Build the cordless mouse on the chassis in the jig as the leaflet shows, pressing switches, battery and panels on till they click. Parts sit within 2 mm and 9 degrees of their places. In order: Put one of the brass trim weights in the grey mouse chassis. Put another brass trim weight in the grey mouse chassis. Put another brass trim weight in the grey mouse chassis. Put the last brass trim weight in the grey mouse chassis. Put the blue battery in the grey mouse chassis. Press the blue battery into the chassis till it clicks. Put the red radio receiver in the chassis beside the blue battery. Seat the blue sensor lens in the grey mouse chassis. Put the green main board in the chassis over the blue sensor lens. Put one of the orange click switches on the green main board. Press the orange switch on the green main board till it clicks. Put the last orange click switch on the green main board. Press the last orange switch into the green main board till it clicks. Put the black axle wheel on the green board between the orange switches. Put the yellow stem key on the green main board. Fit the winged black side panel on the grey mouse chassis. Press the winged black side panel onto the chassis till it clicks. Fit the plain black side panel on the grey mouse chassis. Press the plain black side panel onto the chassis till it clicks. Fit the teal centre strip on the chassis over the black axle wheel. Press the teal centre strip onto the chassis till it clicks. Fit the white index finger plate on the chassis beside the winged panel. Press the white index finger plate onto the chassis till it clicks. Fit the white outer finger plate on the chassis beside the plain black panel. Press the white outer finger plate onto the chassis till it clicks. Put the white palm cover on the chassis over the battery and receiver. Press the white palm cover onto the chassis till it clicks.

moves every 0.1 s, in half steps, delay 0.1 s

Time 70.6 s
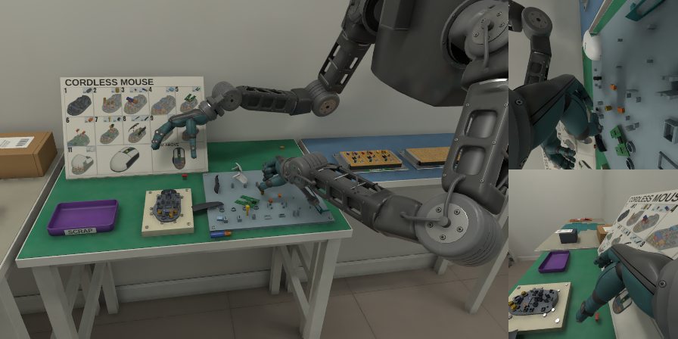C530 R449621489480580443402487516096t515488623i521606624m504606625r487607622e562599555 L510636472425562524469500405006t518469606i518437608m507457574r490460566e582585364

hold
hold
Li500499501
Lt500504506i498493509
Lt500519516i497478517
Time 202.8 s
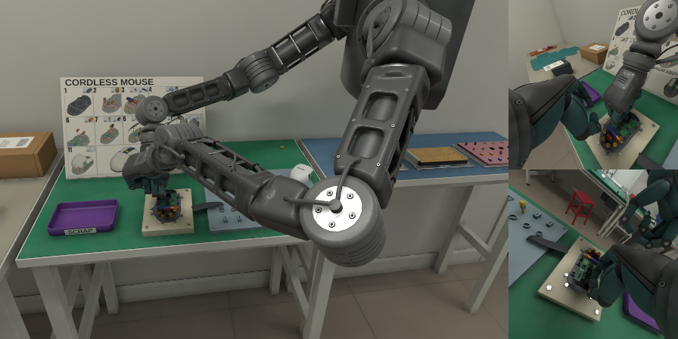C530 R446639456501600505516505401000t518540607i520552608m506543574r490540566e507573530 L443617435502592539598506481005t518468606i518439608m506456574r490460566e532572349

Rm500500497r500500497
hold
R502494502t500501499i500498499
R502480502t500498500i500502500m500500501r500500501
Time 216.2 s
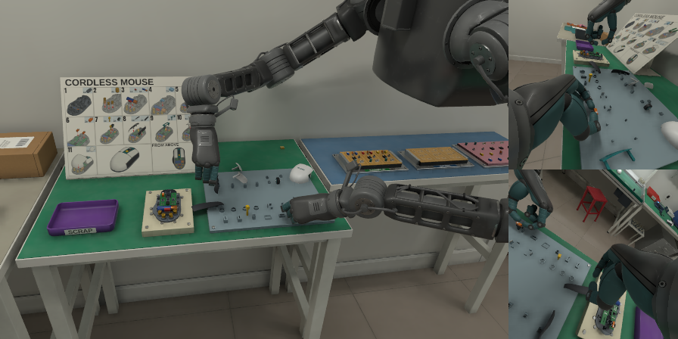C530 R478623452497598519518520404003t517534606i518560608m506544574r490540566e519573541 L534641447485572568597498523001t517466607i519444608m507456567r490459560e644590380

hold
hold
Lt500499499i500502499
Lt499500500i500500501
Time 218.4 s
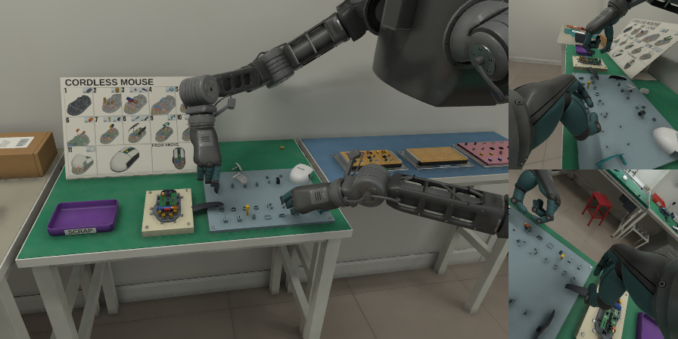C530 R480622452497598519528519406010t517529606i517565608m506544574r490540566e519572540 L533632447485572568597498523005t517467606i518439608m507457574r490460566e645589380

R576498492500440485500 L461434442
R591500491500440485500 L451458422e453478423
R604502490500440487500 L444478411e448470417
R610504490498440487500 L443490407e448464423
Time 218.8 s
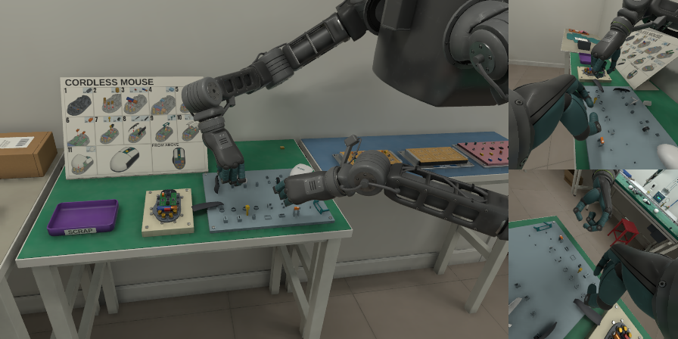C530 R493622451499598518564515425011t517528606i517565608m506544574r490540566e518572536 L526620437485572568597498523005t517467606i518439608m507457574r490460566e639586369

R616508492498440485500 L442494409e450460430
R614514489498440485500 L444496411e454460438
R608522490498440485500 L454494427e463464451
R597528490498440487500e501498465 L467492446
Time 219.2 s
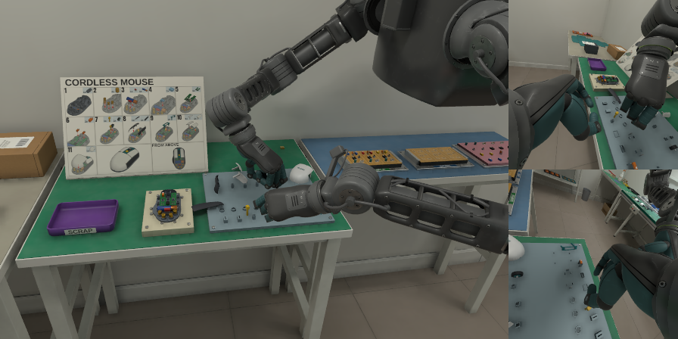C530 R516623449501599516590506458011t517528606i517565608m506544574r490540566e521576532 L515618418485572568597498523005t517467606i518439608m507457574r490460566e629578355

R581538496498440487500e498494460 L483494474
R562544496497442489500e505500456
R539544497497452489500e513506458 L500500500
R521536498498466493500
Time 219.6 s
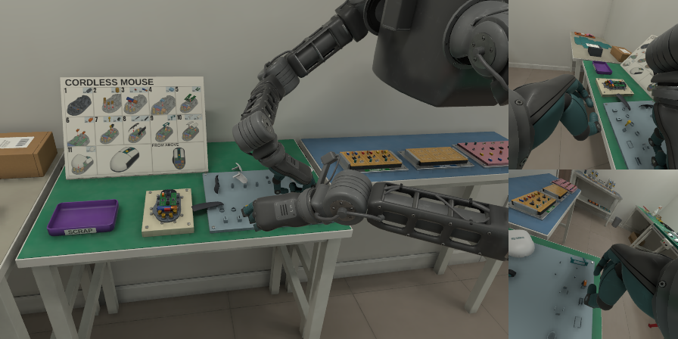C530 R533630448503599515600497499011t517528606i517565608m506544574r490540566e522576523 L510617411485572568597499523005t517467606i518439608m507457574r490460566e625575350

R506520502499482496500
R500508500
hold
hold
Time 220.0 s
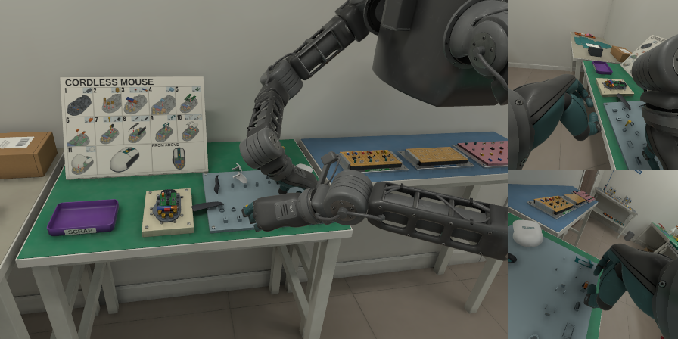C530 R536635448505599515599493515011t517528606i517565608m506544574r490540566e523576519 L510617411485572568597499523005t517467606i518439608m507457574r490460566e625575350

R500498500
R499504504
R499514510502502501500
R499524510504504501500
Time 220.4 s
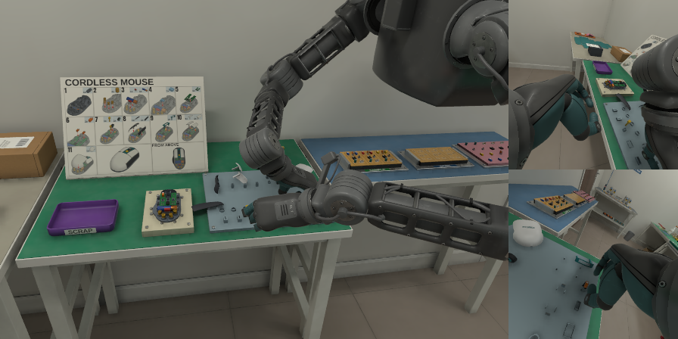C530 R535636448505599515599493515011t517528606i517565608m506544574r490540566e523576519 L510617411485572568597499523005t517467606i518439608m507457574r490460566e625575350

R500528506
R500522500
hold
R500502500
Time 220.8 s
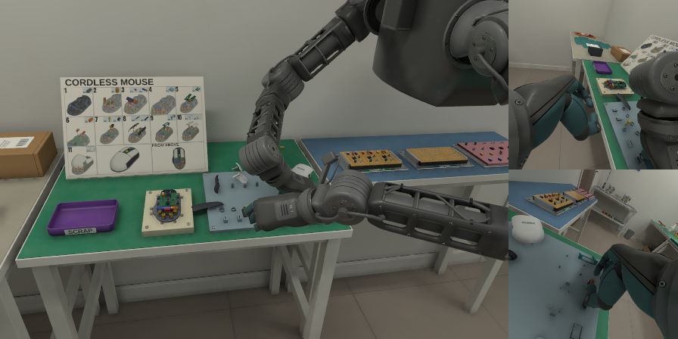C530 R535640449505599516599493513011t517528606i517565608m506544574r490540566e524578519 L510617411485572568597499523005t517467606i518439608m507457574r490460566e625575350

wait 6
R500502500
hold
hold
hold
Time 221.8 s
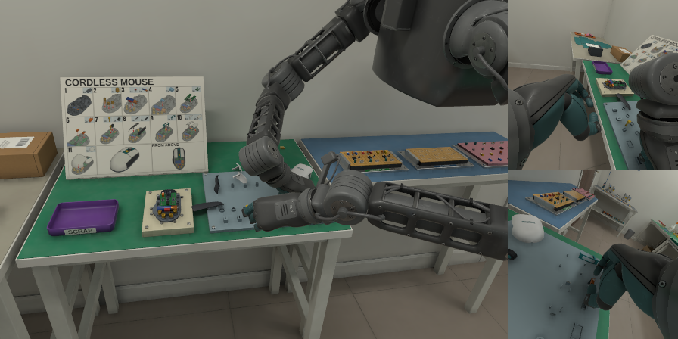C530 R535641449504599516599494513011t517528606i517565608m506544574r490540566e525578519 L510617411485572568597499523005t517467606i518439608m507457574r490460566e625575350

Rt500505500i501494500
hold
hold
Ri500494500
Rt500501500i500494500
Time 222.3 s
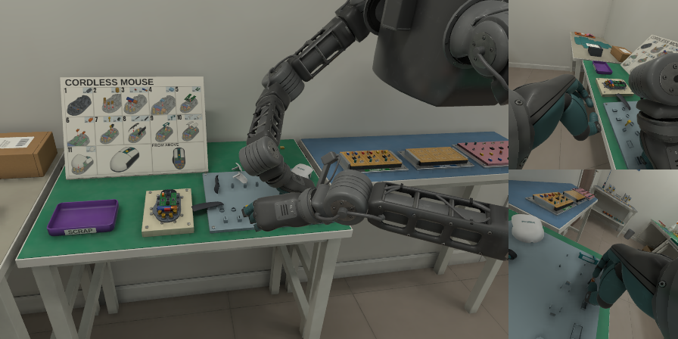C530 R535641449504599516599494513004t517533606i518560608m506544574r490540566e525578519 L510617411485572568597499523005t517467606i518439608m507457574r490460566e625575350

Rt500502500i501494500
Rt500499500i500499499
Rt501502498i501497497m500500499r500500499
Rm500500497r500500497
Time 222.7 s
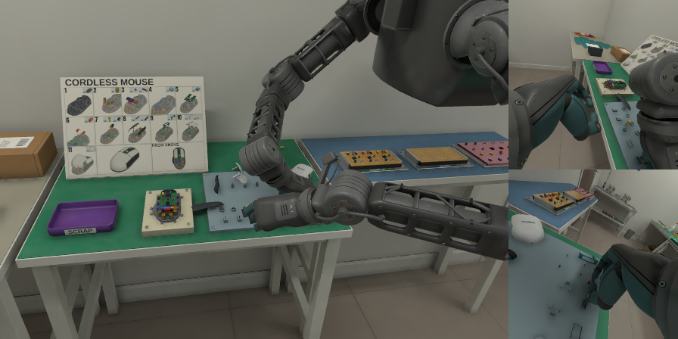C530 R535641449504599516599494513002t517533607i519556609m506544574r490540566e525578519 L510617411485572568597499523005t517467606i518439608m507457574r490460566e625575350

Rt501504498i501496498
Rt500503499m500500497r500500497
Rm500500497r500500497
Rm500500497
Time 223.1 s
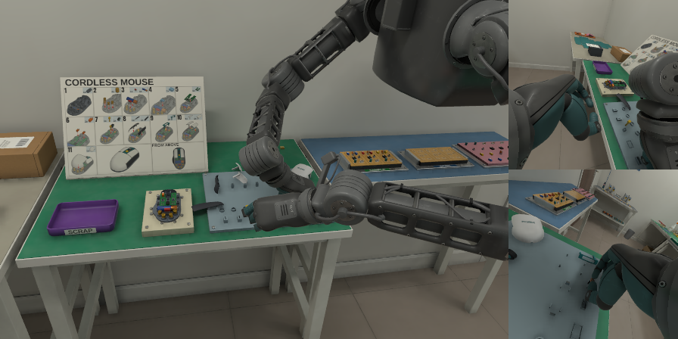C530 R535641449504599516599494513002t518533606i519557608m507544571r490540562e525578519 L510617411485572568597499523005t517467606i518439608m507457574r490460566e625575350

hold
R500498500m500500497r500501498
R500496500
R500494500
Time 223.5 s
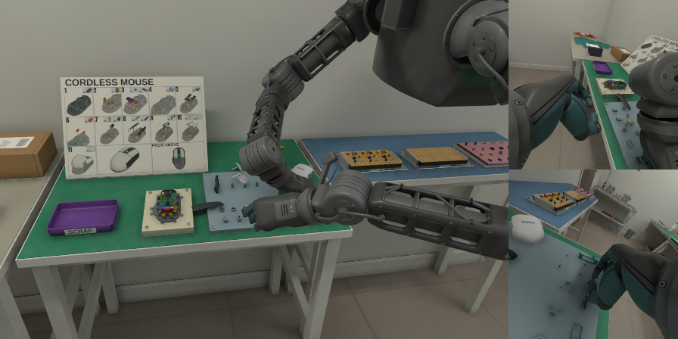C530 R535640449504599516599494513002t518533607i519556608m507544567r490541560e525578519 L510617411485572568597499523005t517467606i518439608m507457574r490460566e625575350

R500492500
hold
R500496500
hold
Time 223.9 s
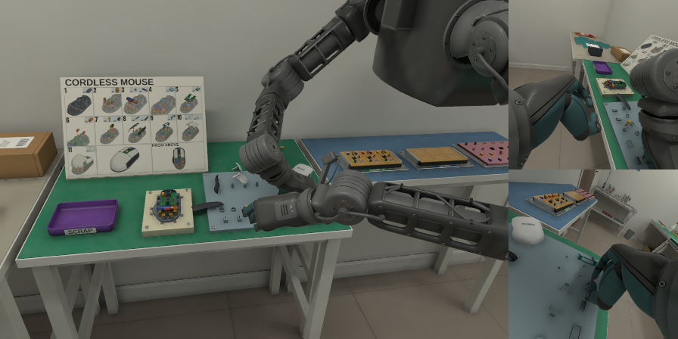C530 R535639449504599516599494513002t518533607i519556609m507544566r490541559e524578519 L510617411485572568597499523005t517467606i518439608m507457574r490460566e625575350

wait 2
R498480499
R498460499e481480507
R496448499e470468508
R496454501e475472505
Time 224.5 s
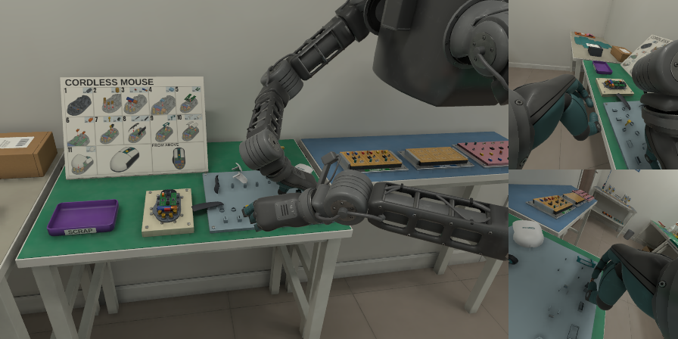C530 R535635449504599516599494513002t518533607i519556608m507544566r490541559e523576520 L510617411485572568597499523005t517467606i518439608m507457574r490460566e625575350

R498472499
R500488500
hold
R500500500
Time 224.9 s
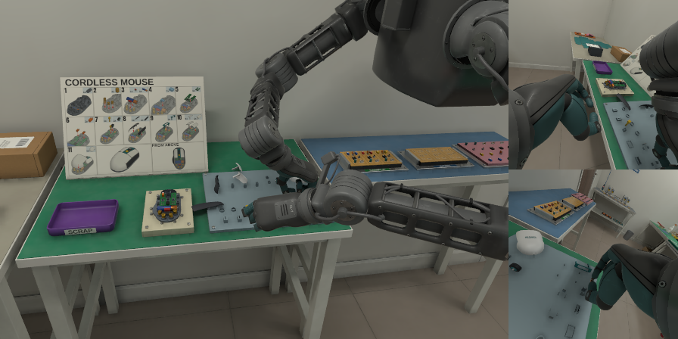C530 R535629449504599516599494513002t518533607i519556608m507544566r490541559e520572521 L510617411485572568597499523005t517467606i518439608m507457574r490460566e625575350

hold
B503500500
B511500500
B523500500
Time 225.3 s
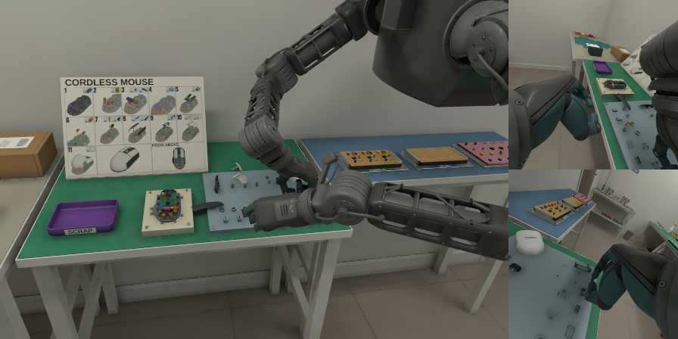C530 R534629449504599516599493513002t518533607i519556608m507544566r490541559e519572521 L510617411485572568597498523005t517467606i518439608m507457574r490460566e625575350

B536499501
B547499501
B556500501
B563500500
